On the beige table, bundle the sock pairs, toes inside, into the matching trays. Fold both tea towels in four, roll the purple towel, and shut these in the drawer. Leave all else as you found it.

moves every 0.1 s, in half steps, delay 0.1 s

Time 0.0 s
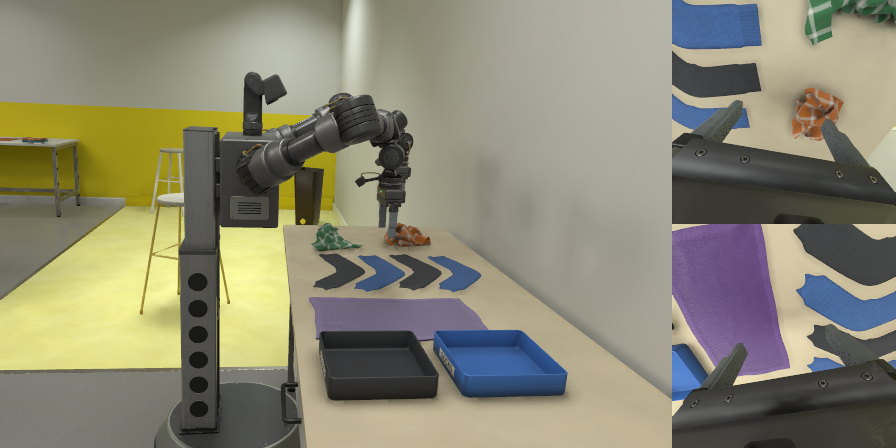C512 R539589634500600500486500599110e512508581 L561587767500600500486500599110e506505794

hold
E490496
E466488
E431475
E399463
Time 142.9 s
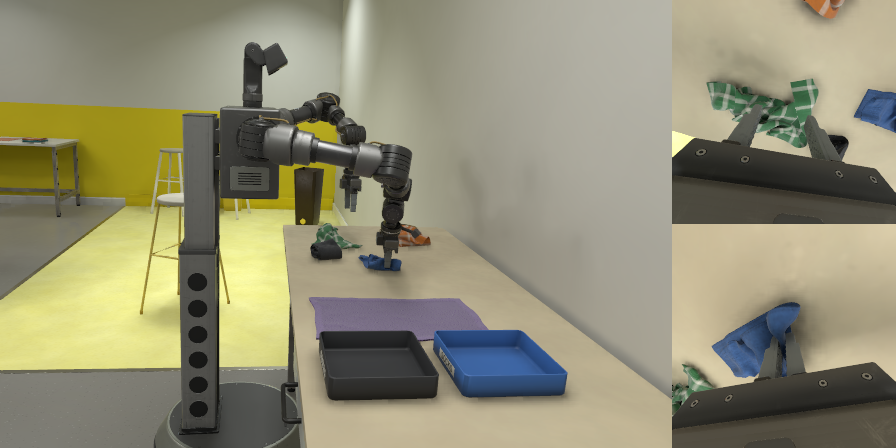C512 R549634701499597526503526404007e539540628 L518604786500600500530500405060e490505831

R489478509482492499500
R493478511482490499500
R491480515482488499500
R490480521484488499500
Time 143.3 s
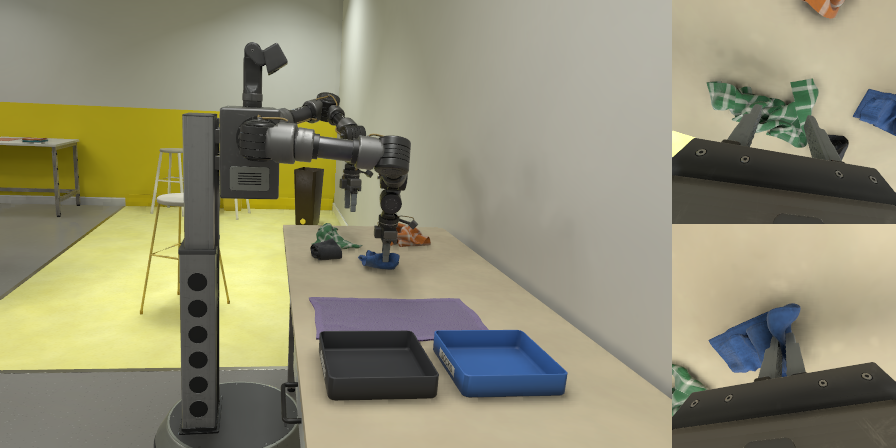C512 R547630703499599515509515401007e540534637 L518604786500600500530500405060e490504831

R490480525484488499500
R490480525484486497500
R488482527484486497500
R488486527484486497500
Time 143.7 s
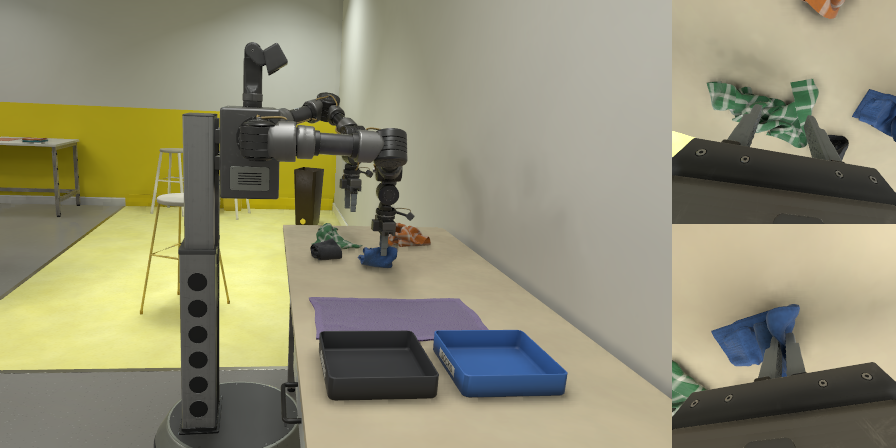C512 R545626708500600504517504402007e539530649 L518604786500600500530500405060e490504831

R488490529484488499500
R490496527484488497500
R488502525486488497500
R490504525486488495500
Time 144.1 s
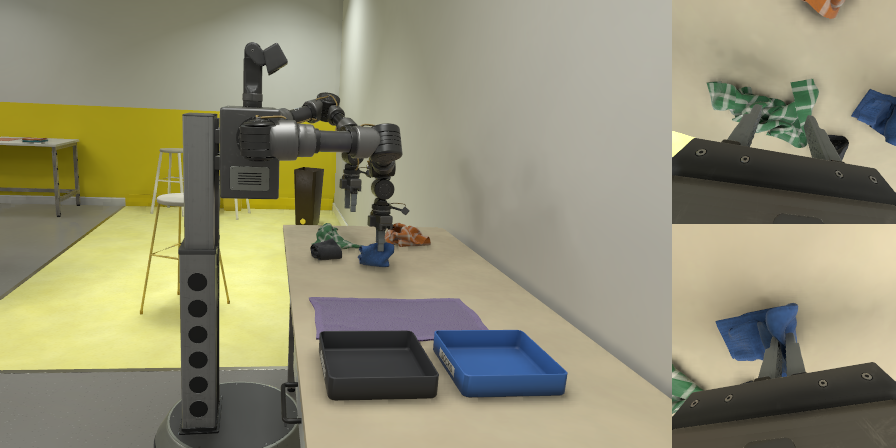C512 R543625713502600494525494403007e536527662 L518604786500600500530500405060e490504831

R490506525486490495500
R490510525488490495500
R488514525488490497500
R488516525488488497500
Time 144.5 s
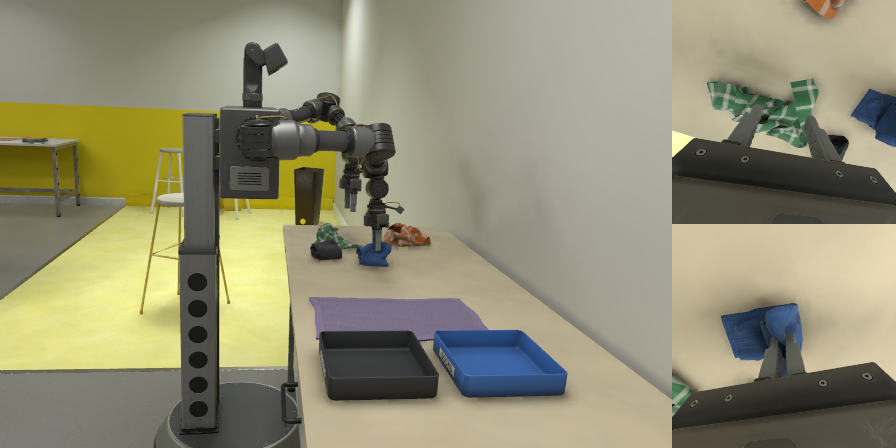C512 R541626718505599486531485406007e532528674 L518604786500600500530500405060e490504831

R488518527488488495500
R490522525488490495500
R490524523488490495510
R493516517
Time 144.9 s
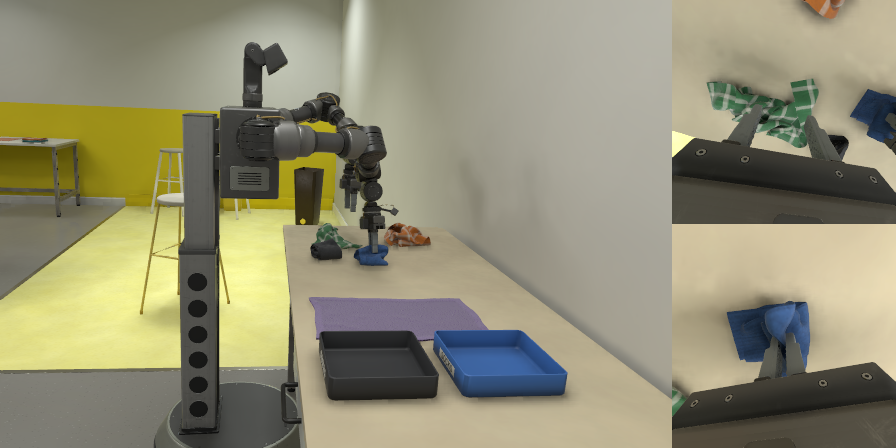C512 R539630723509597479537477410007e526531685 L518604786500600500530500405060e490504831

R495508512496496498527
R500502504500500500500
R500498502502500500504
R500486502506500502500e514498481
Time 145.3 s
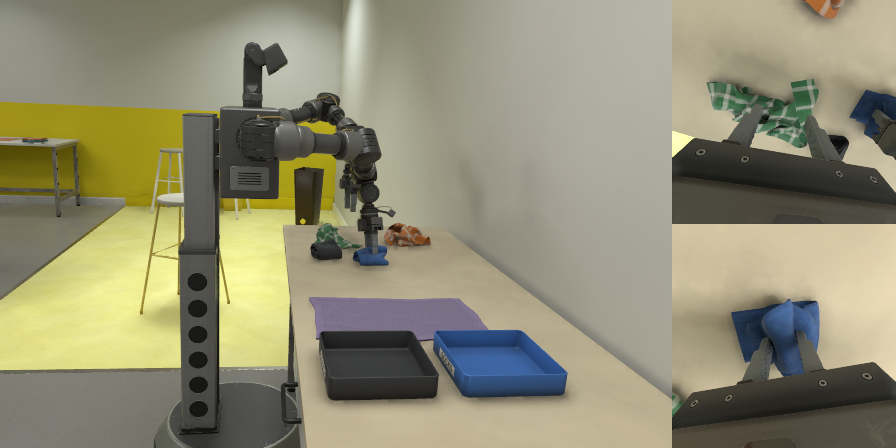C512 R538632725510597476539474412036e522533691 L518604786500600500530500405060e490504831

R500474502512500505500e527486468
R500468500515500507500
R500468498515500507504
R500474496515500507500
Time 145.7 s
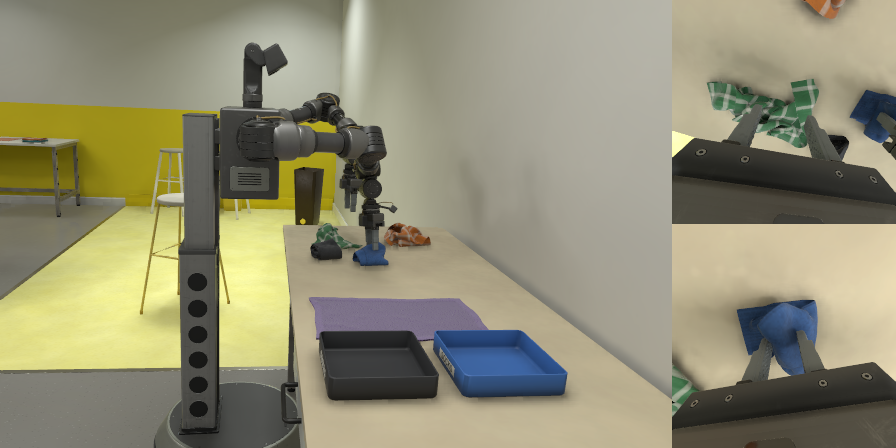C512 R538627725507598484540482410040e526530685 L518604787500600500530500405060e490505831

R502476496517500507505
R502478494519502508500
R503480492521504510505
R503484486523506510500
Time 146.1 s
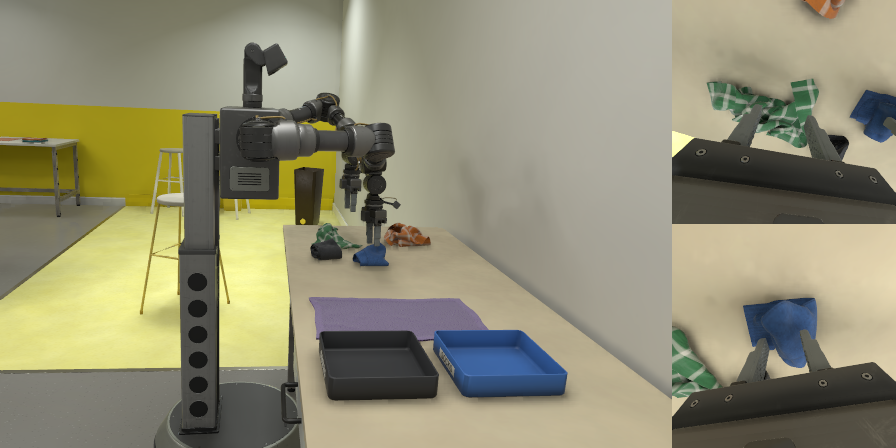C512 R538622725503600496540495408050e532527675 L518604787500600500530500405060e490505831

R503484482525506510505
R506486478525506510500
R508486477523504510505
R508490475523504510500
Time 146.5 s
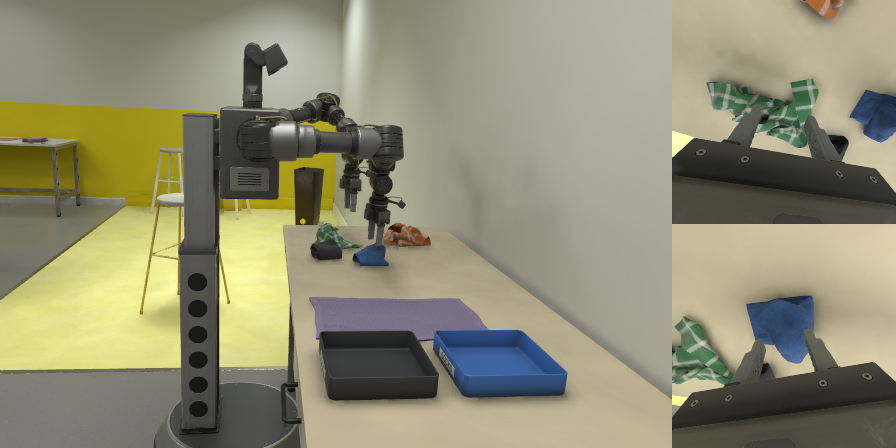C512 R539619721496599512536512408060e537527659 L518604786500600500530500405060e490505831

R508492473523504510500
R506494480516504505500
R503498490
hold
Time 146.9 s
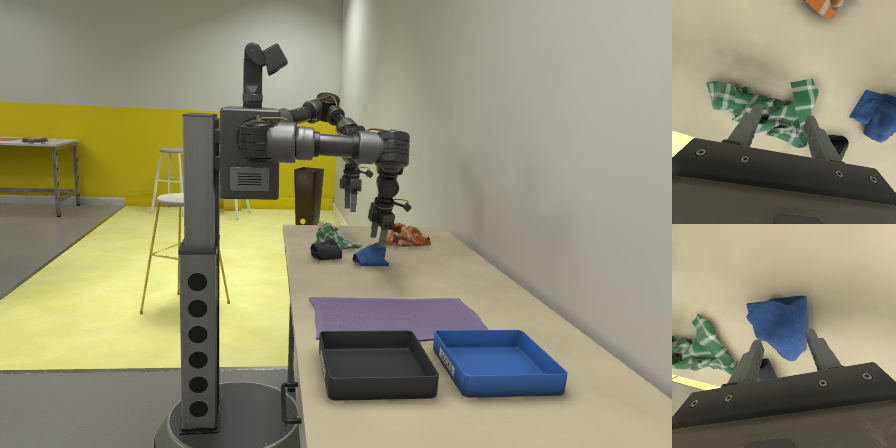C512 R541618717492597524533526409060e540530643 L518604786500600500530500405060e490505832

hold
hold
hold
R483494507498498500508
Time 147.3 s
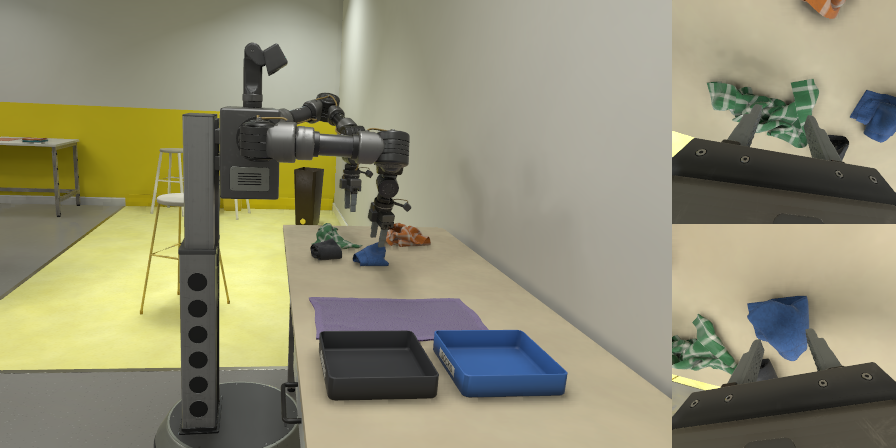C512 R540618717492597524533526409060e540530643 L518604787500600500530500405060e490505831

R467488515496498500515
R456488523494498500500
R452490522494498498509
R452494520494498498500
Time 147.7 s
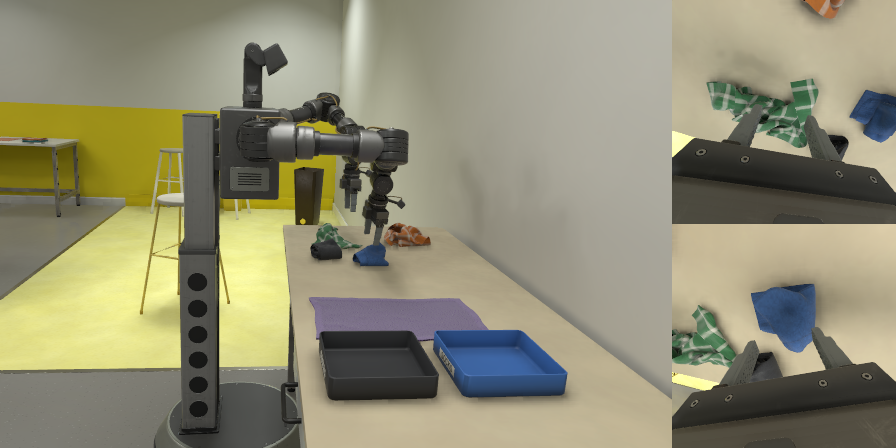C512 R534616720492597522534523409081e540529646 L518604786500600500530500405060e490505831

R448496518494496498507
R448498518494496498500
R444498520494496498505
R444500522492498497500
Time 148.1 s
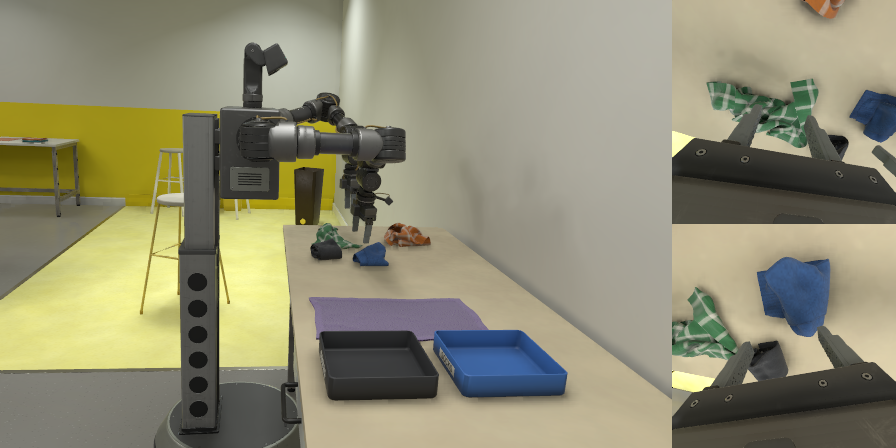C512 R525615723493598518536519409095e539528653 L518604786500600500530500405060e490505831

R440504521492498497504
R438510519492496497500e485498559
R436516519492496497505
R434520519490496495500
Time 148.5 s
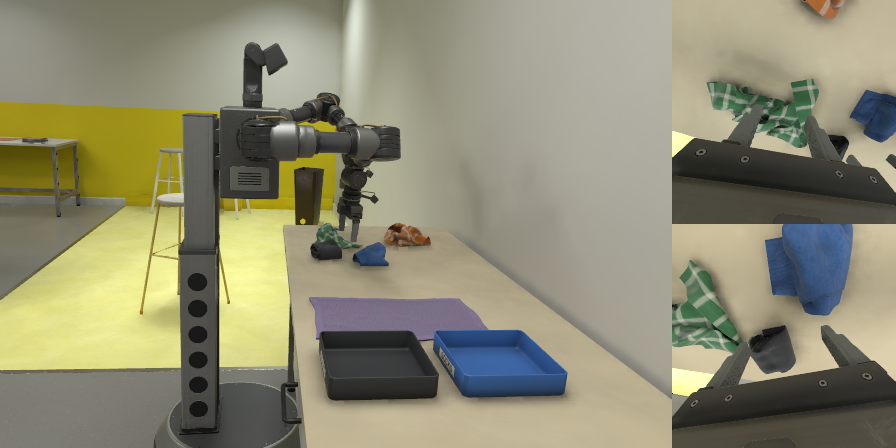C512 R513617728495599513539514409104e536528663 L518604786500600500530500405060e490505831

R430524518490496497504
R426524518492496497500
R430526516492496497500
R453518510
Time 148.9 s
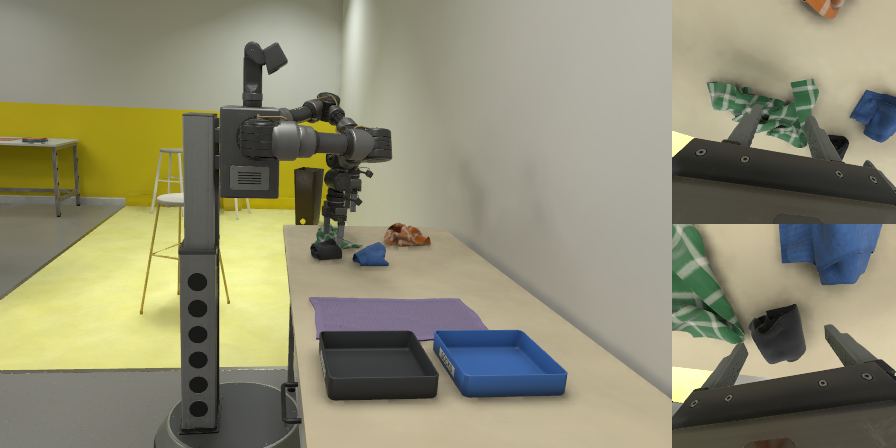C512 R499621731497600507541507409108e531530676 L518604787500600500530500405060e490504831

R480508504
hold
hold
hold
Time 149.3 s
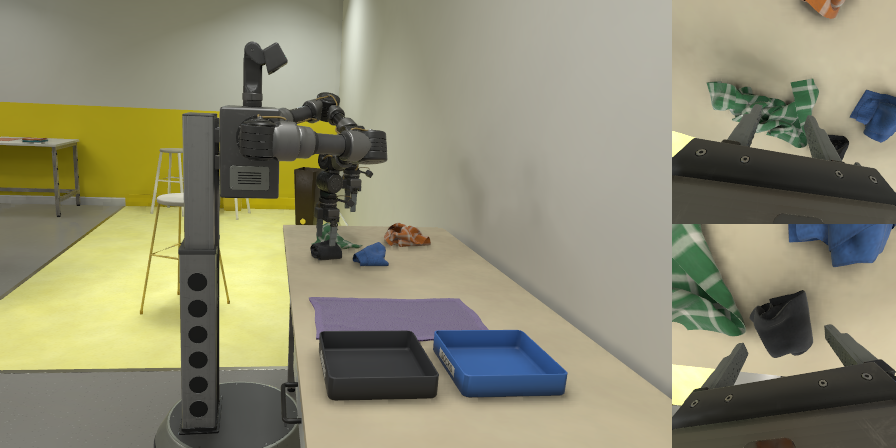C512 R495623732498600505542505409108e528532682 L518604786500600500530500405060e490504831

R500512500498500498500
R500526502
R500536502496500498500
R500536502496500500496
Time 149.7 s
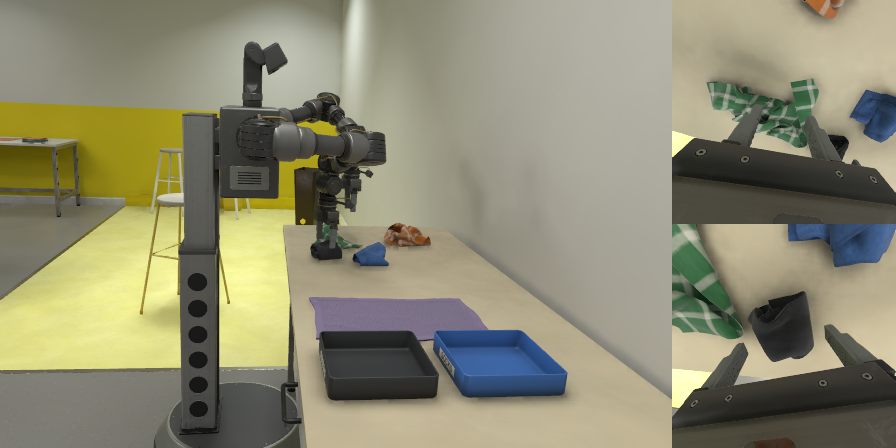C512 R495626732499600504542504409108e527534683 L518604786500600500530500405060e490504831

R500534500
R500532500498500498500
R500530500
R500528502
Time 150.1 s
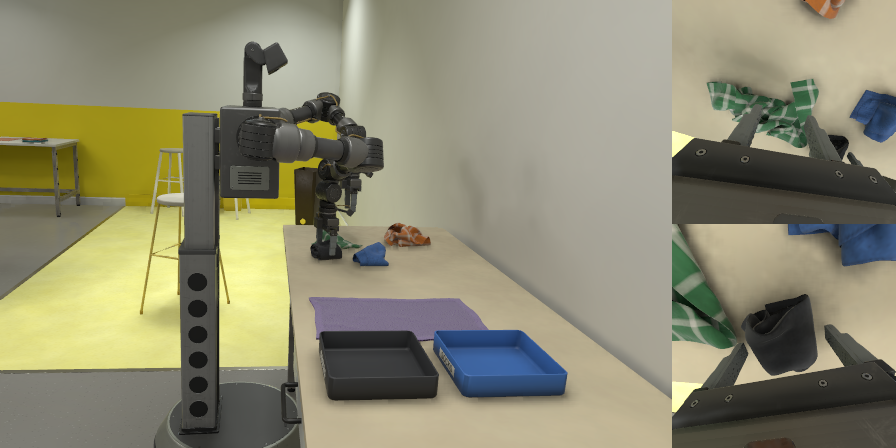C512 R495633732499600502542502409108e526539685 L518604786500600500530500405060e490504831

R500528500
R498526498
R500516498
R500506500
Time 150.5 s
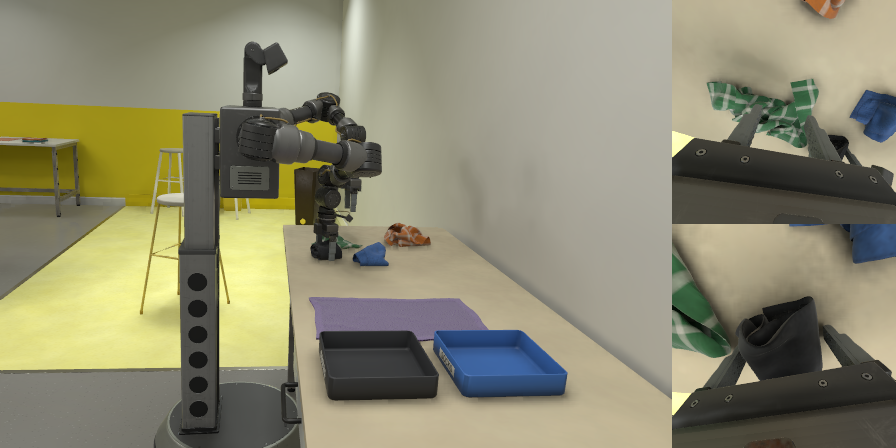C512 R495638733500600502542502409104e525543685 L518604786500600500530500405060e490504831

hold
R498500500500500500496
hold
hold
R500500500500500500496
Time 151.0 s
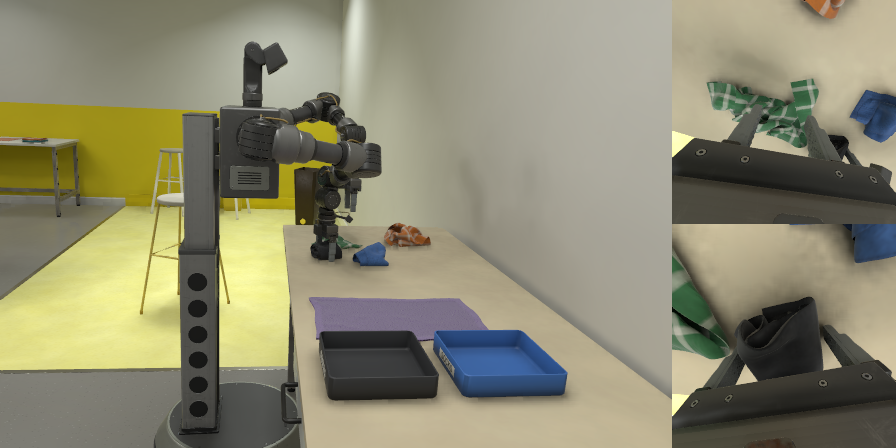C512 R495638733500600502542502409100e525543685 L518604786500600500530500405060e490504831

hold
R500498500500500500496
hold
hold
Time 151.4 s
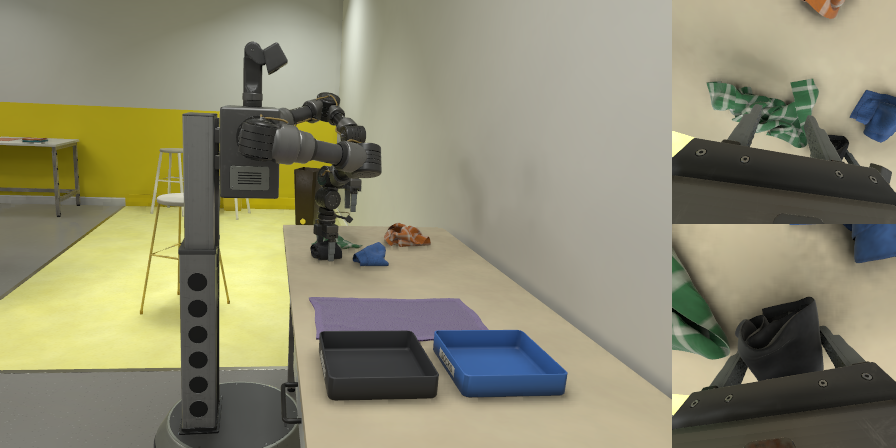C512 R495638733500600502542502409092e525543685 L518604786500600500530500405060e490504831

hold
R500500500500500500496
hold
R500500500500500500496
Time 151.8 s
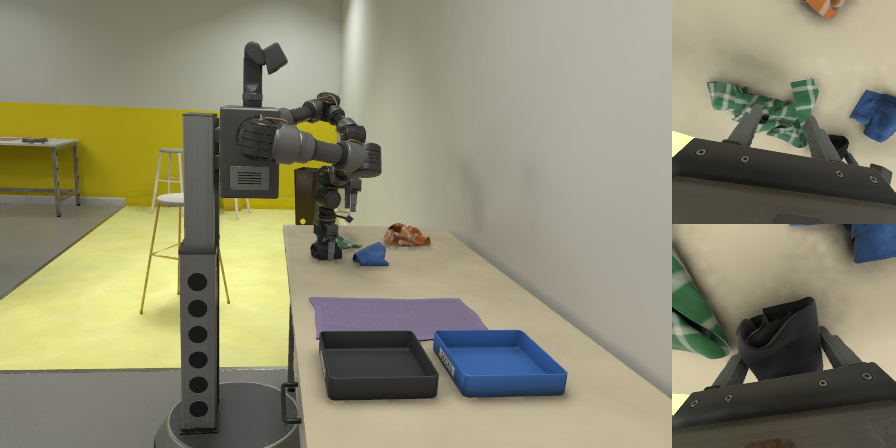C512 R495638733500600502542502409088e525543685 L518604786500600500530500405060e490504831

hold
R500500500500500500496
hold
R500500500500500500497
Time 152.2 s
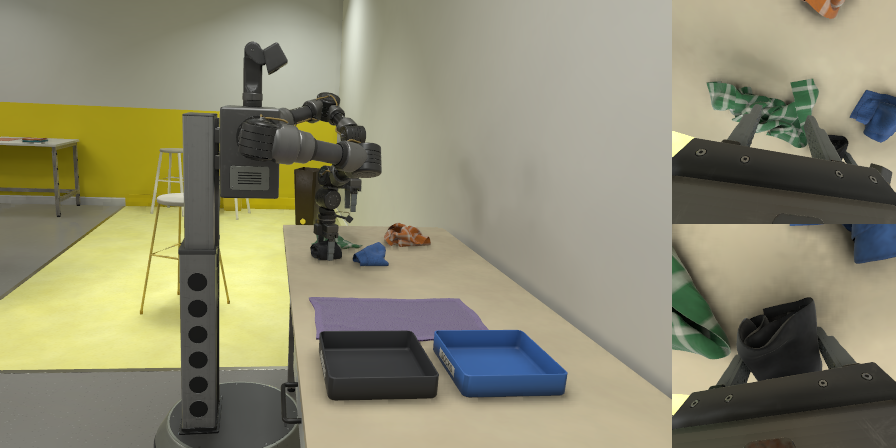C512 R495638733500600502542502409080e525543685 L518604786500600500530500405060e490504831

hold
hold
hold
R500500498500500500496
hold
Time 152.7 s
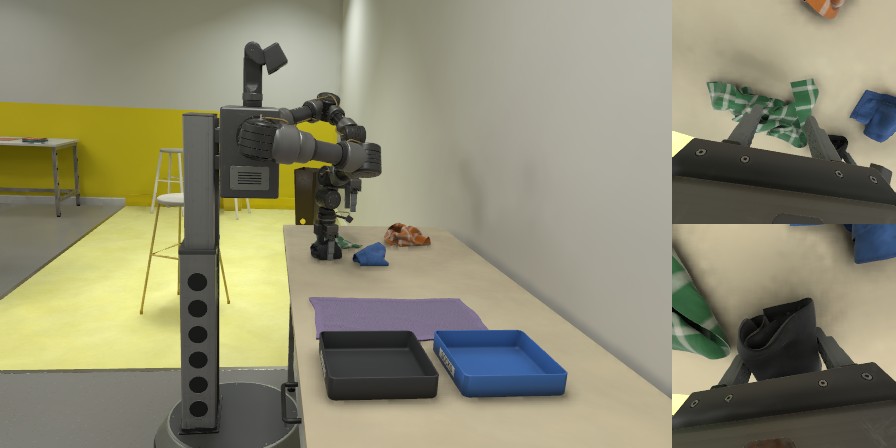C512 R495638733500600502542502409073e525543685 L518604786500600500530500405060e490504831

R500500500500500500496
hold
R498500500500500500497
hold
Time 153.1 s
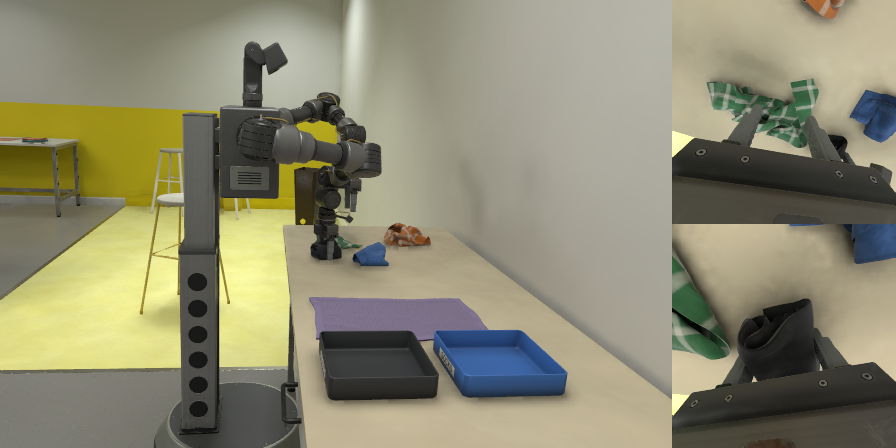C512 R495638733500600502542502409066e525543685 L518604786500600500530500405060e490504831

hold
hold
R500498500500500500496
hold
R500500500500500500496
